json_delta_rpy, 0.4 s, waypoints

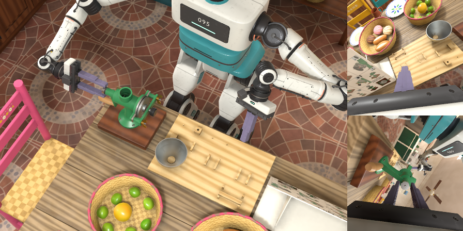R 480 -232 165, -11 99 0, -37 -4 93, 38. L 386 323 202, 49 10 -87, -21 -95 -22, 0. Base. Camera 1127 524 1664, -41 -27 -87, -55 84 -1

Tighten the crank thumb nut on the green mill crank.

{"right": {"position": {"x": -0.2, "y": -0.1, "z": -0.6}, "rotation": {"roll": 7.2, "pitch": -50.7, "yaw": -3.4}}, "left": {"position": {"x": 0.2, "y": 0.7, "z": -0.4}, "rotation": {"roll": 0.1, "pitch": 0.3, "yaw": 0.1}}, "base": {"forward": -0.1, "left": 0.0, "turn_left": 0.0}}
